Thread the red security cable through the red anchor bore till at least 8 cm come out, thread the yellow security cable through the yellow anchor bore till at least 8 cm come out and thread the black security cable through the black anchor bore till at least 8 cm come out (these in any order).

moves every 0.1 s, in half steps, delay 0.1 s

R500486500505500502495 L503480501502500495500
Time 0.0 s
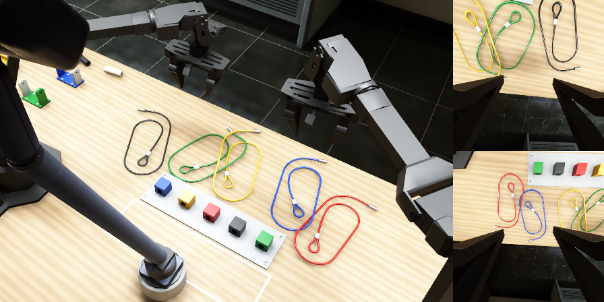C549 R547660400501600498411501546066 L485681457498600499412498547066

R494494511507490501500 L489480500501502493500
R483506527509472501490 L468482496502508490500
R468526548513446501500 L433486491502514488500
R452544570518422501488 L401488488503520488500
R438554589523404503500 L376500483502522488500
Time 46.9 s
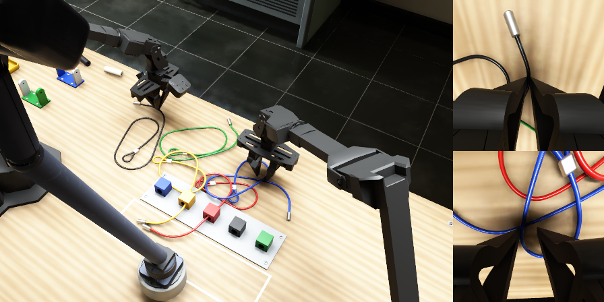C549 R528720424496600499417497555023 L458714479506600498563498578004

R488422523 L521340487502476490500
R509402505508492503500 L522334484502472488500
R533396475 L524334479500470489500
R554390449 L527338471500468489500
R577404421 L536350463497464493500
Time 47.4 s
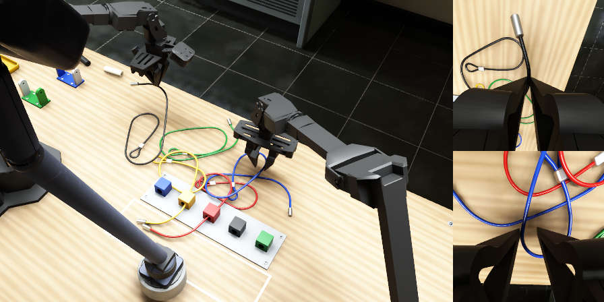C549 R529710423496600499412497548023 L460689476508600497547499588004

R587422402506500504500 L549360451497460493500
R583436389506496504500 L557364441494458492500
R573448380505492502500 L563370434494456492500
R555458368505486502500 L568384430492454492500
R541466361505480502500 L573402427492454492500
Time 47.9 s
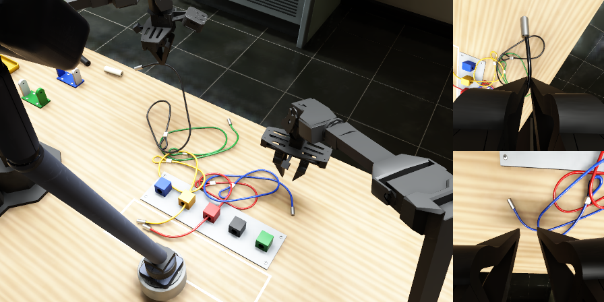C549 R544700402496600500411496546023 L469666466510599496518503598004

R536470354505476502500 L582424422492456492500
R532476350505474502500 L592444415492458491500
R537478352505474502500 L601464411492458491500
R539480357503476503500 L607476409492460491500
R536482376503480501500 L610482410492460491500
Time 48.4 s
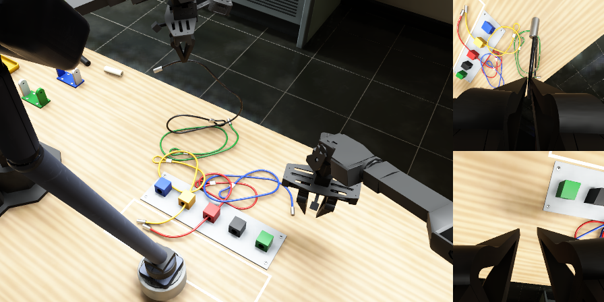C549 R551697377495600500406496534023 L483656453514599494487508599004

R528486397503484501500 L608486413492460491500
R517490428503488501500 L607496413491458489500
R509492455503490501500 L606510412488454488500
R505494476 L602524413486452487500
L598538415483450486500
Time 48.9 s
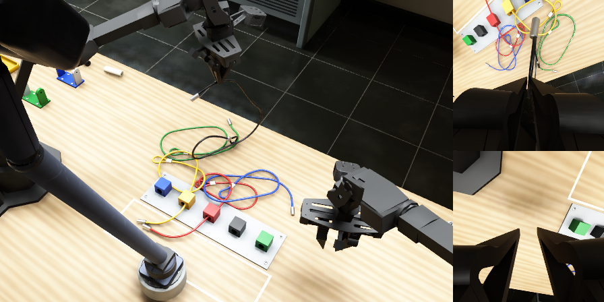C549 R556695357495600500403495524023 L506659435519598492455516588004

L596546418482450484500
L593550422482450484500
L585552425483454486500
L572556430486460488500
L553560436491470493500
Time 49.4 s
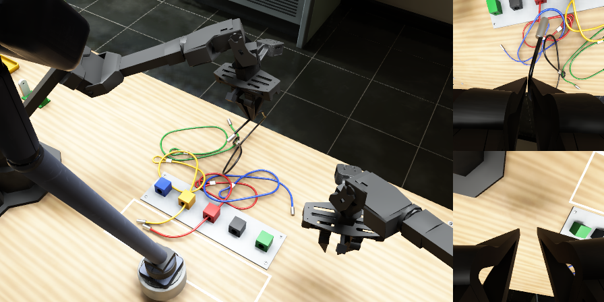C549 R556695356495600500403495524023 L523673420528595489428528563004

L535564444495480498500
L518570451496490502500
L507576456498496505500
L502574458499500507500
L501570461501500508500
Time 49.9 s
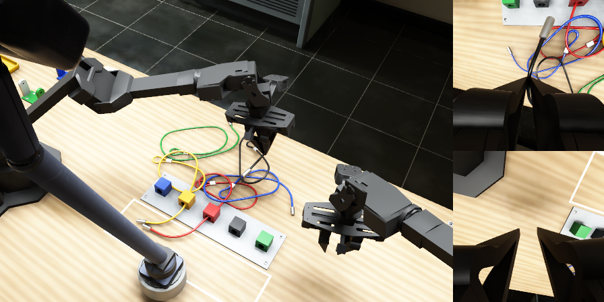C549 R556695356495600500403495524023 L528688411528595489421529554004

L500560463501500506500
L499546468500500504500
L501526476
L502510484500500500500
hold
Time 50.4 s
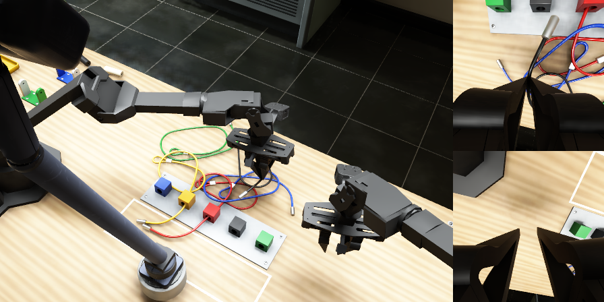C549 R556695356495600500403495524023 L528702406521597489419524554004

L503490492
hold
hold
L506488499497492497500
L505498507496482500500
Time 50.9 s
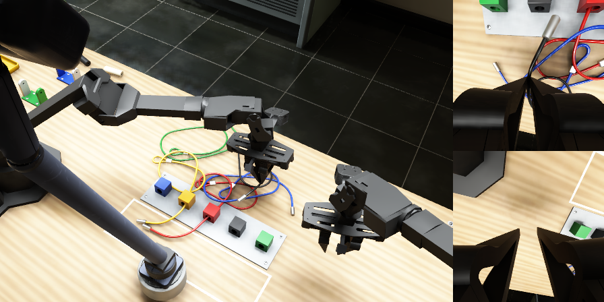C549 R556695356495600500403495524023 L527704405520597490419522554004

L504514509491470504500
L504528514488460507500
L503542516486454508500
L501546517487452510500
L499528507488462507500
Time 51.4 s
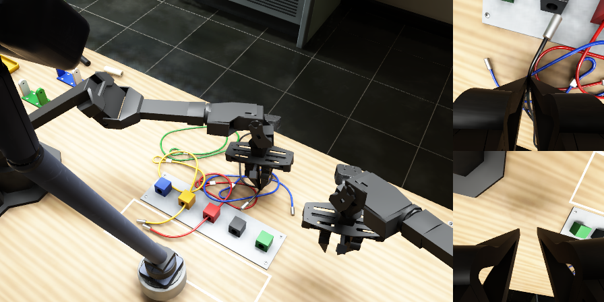C549 R556695356495600500403495524023 L527711405517598487408520534004

L498506494490472502500
L498490490
L500480489
L502468488
hold
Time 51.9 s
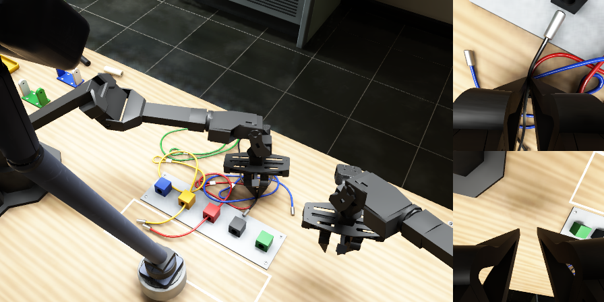C549 R557695356495600500403495524023 L526718405514598485403517518004

hold
hold
hold
L506456489502498490500
L507452491506498489500
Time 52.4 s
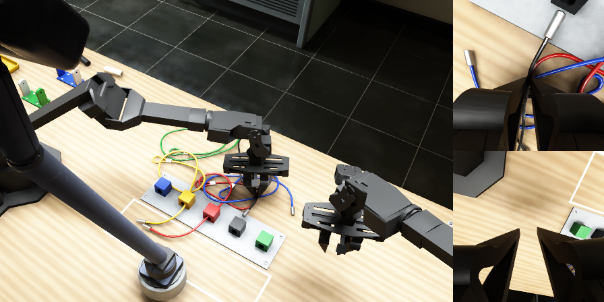C549 R557695356495600500403495524023 L526718405514598486403517518004

L505448487513496486500
L503446486517496484500
L499446483519494483500
L496446480517496484500
L495450478513496484500
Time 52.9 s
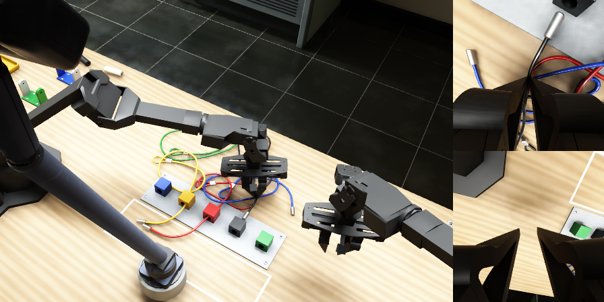C549 R557695356495600500403496524023 L525717404519598497403519516004

L497450477
L500452478
L500452480
L502452480501500491500
hold
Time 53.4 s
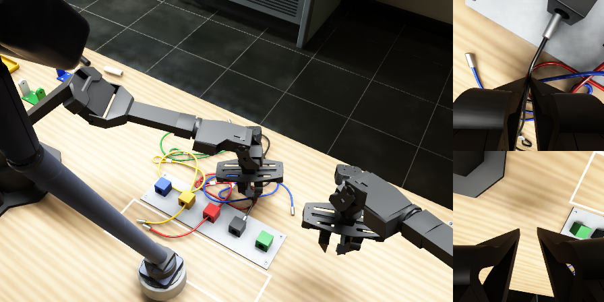C549 R557695356495600500403496524023 L523717402521598501403521516004

hold
hold
hold
L513460495
L520466507499500492500
L525466513
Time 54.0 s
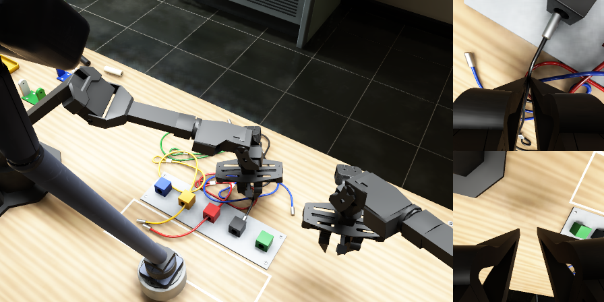C549 R557695356495600500403496524023 L523717402521598502403520516004

L525470518
L520476522500498496500
L518476521
hold
hold
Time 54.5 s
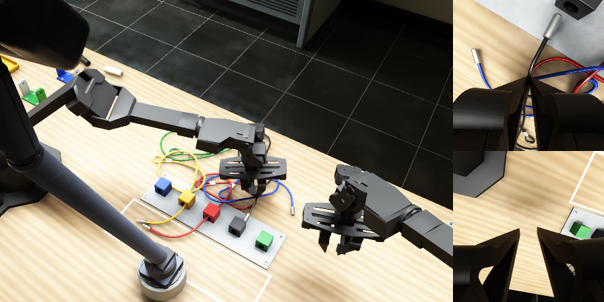C549 R557695356495600500403496524023 L525716404521598502403521516004

hold
L511474506496500495500
L510472502494500496500
L508474503488502498500
L506478504484502503500
L505480507482502503500
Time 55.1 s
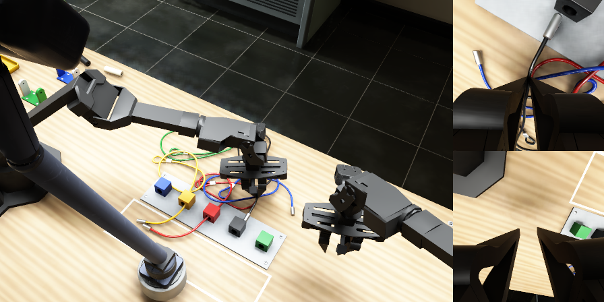C549 R557695356495600500403496524023 L525715403520598498403520516004

L502480506482500503500
L500474496487500499500
L498466486490500498500
L497466482
L497466484
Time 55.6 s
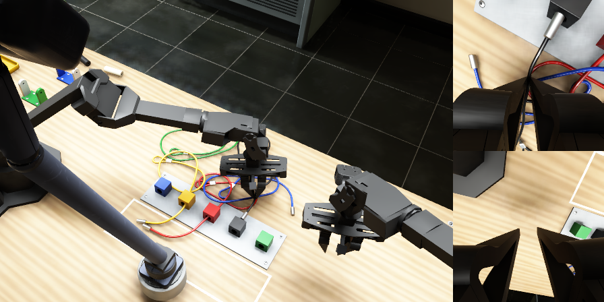C549 R557695356495600500403496524023 L524716402515598489403517515004

L500462485
hold
hold
L504454483
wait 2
L512462497499500492500
L517468510
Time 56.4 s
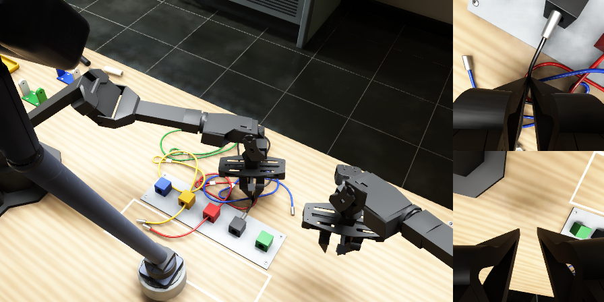C549 R557695356495600500403496524023 L523717402514598489402516515004

L521470515
L522472521499500494500
L518478523
L516478522
hold
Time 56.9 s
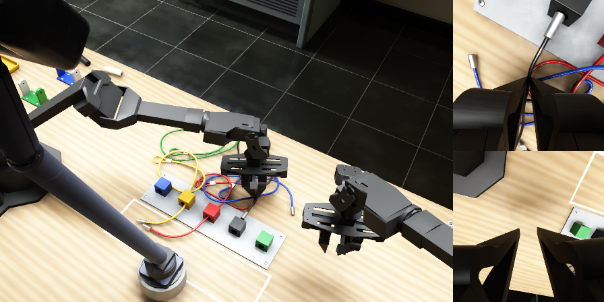C549 R557695356495600500403496524023 L524716403515598489403516516004

hold
hold
L510468504504498490500
L510462498508498488500
L507462497512496486500
L507454491511496485500
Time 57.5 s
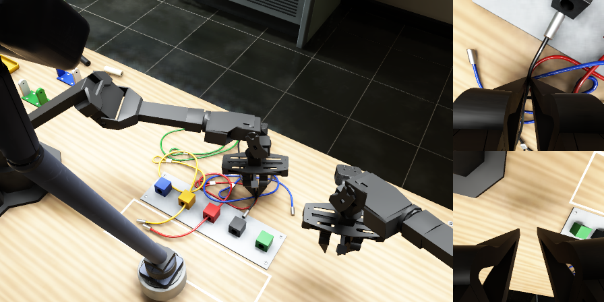C549 R557695356495600500403496524023 L525718405515598492403517515004

L508452492509498485500
hold
hold
hold
hold
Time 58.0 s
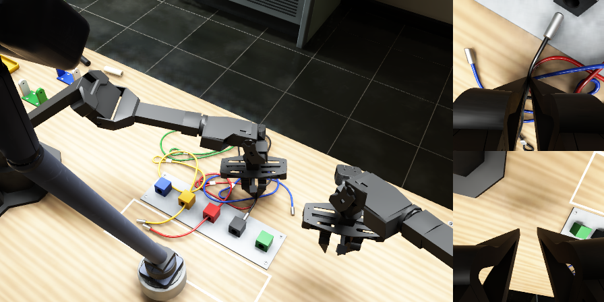C549 R557695356495600500403496524023 L525718404518598497403518515004

L508452492
L507452491
L503450488
L499448483
L498448479
L496448476
L498450475
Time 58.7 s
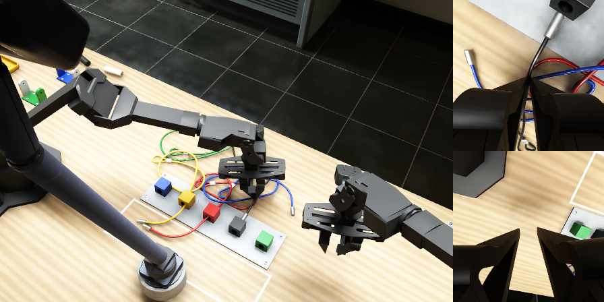C549 R557695356495600499403496524023 L523717403518598497403518515004

L499452477
L503452481
L505452485
hold
hold
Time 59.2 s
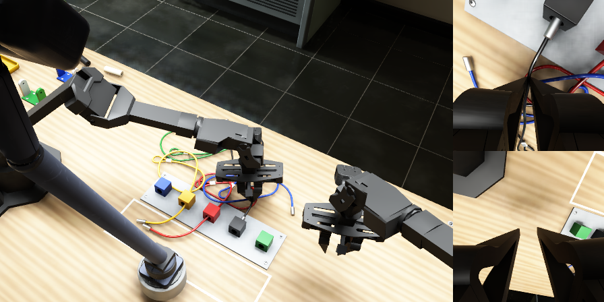C549 R557695356495600499403496524023 L522717401518598497403518515004

hold
hold
L505454485
L502456480
L498456470
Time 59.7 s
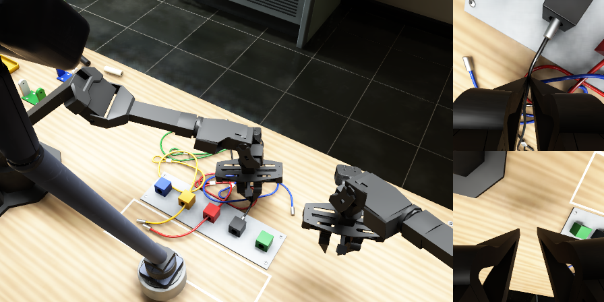C549 R557695356495600499403496524023 L522717401518598497403518515004

L493454462501502491500
L489454455501506491500
L488456451502510490500
L489458453503516488500
L492458456505520487500
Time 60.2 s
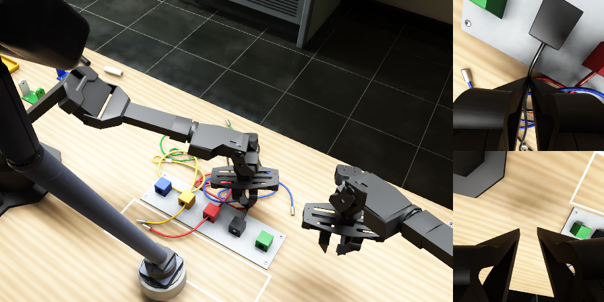C549 R557695356495600499403496524023 L519717396518598498403518518004

L494458461505520487500
L498458464505518487500
L500456470503514488500
hold
hold
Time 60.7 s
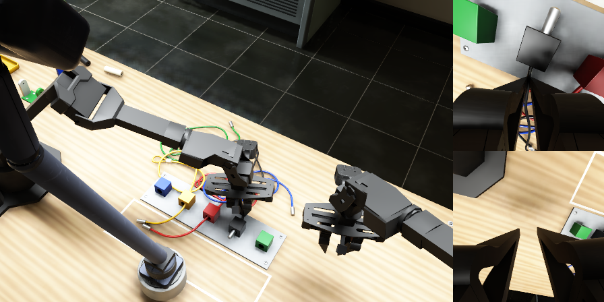C549 R557695356495600499403496524023 L517718391521598500406520528004

L505456487499504492510
L506456489
hold
hold
hold
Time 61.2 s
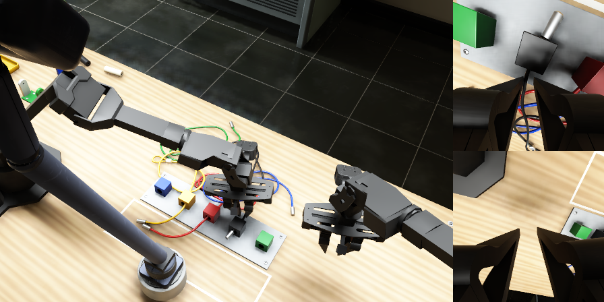C549 R557695356495600499403496524023 L517718391520598501406519529014

hold
hold
hold
hold
hold
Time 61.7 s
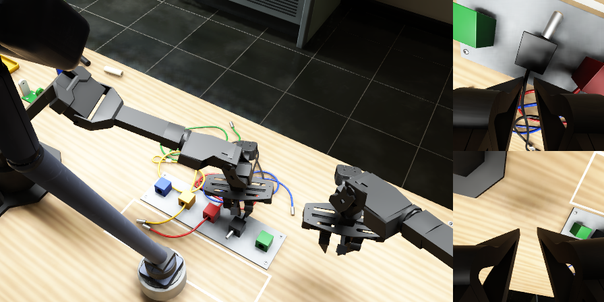C549 R557695356495600499403496524023 L517718391520598501406519529014

hold
hold
hold
hold
hold
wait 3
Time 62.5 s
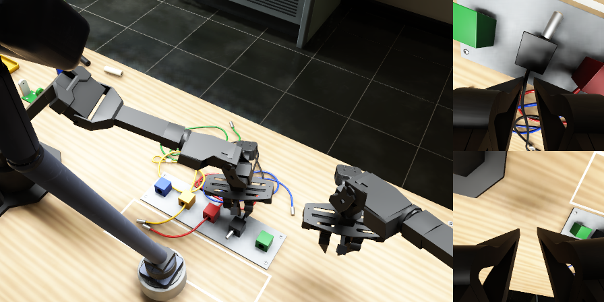C549 R557695356495600499403496524023 L517717391520598501406519529014

hold
L514444496498502490500
L516432502498500490500
L514416498493506490500
L507404491489514489505
L492406471478530490500
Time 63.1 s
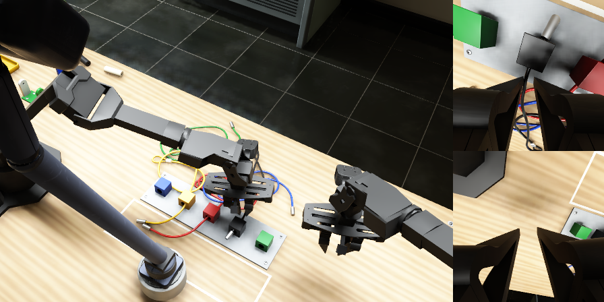C549 R557695356495600499403496524023 L516714390519598499407519532016

L474418448470546491507
L458440431465558493500
L450458423461560495500
L458472433466550497500
L472482449475534498500
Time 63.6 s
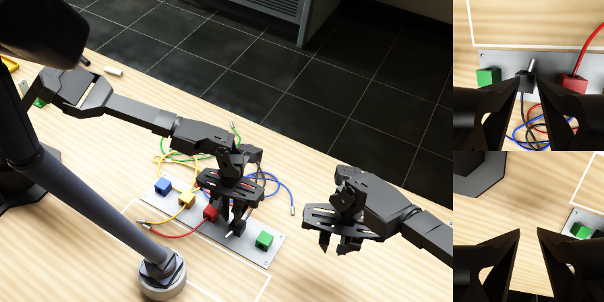C549 R557695356495600499403496524023 L509710379514596475422526557023

L487482469483520496500
L495480483
L501480491
hold
hold
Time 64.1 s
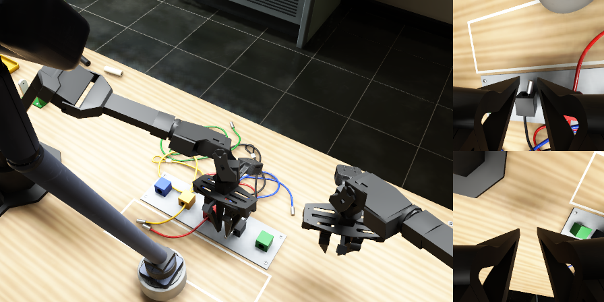C549 R557695356495600499403496524023 L505711374509593465429531563023

L508486499
L510496498497498493500
L511508500
L511518500495498493500
L509520501
L510516502
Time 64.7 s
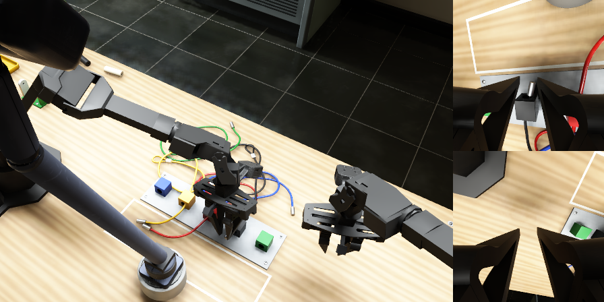C549 R557695356495600499403496524023 L506715374511593464429533563023

L509508507498498496500
L509500507
hold
hold
hold
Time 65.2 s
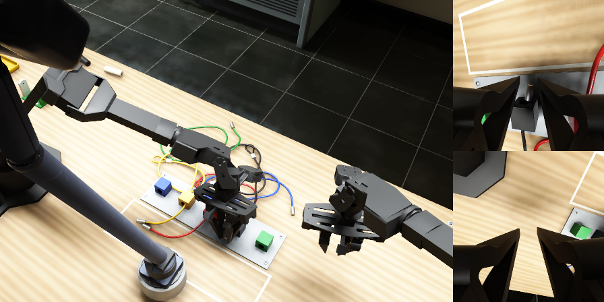C549 R557695356495600499403496524023 L507718374512592464429533562023

L507488506498498496477
hold
hold
hold
hold
hold
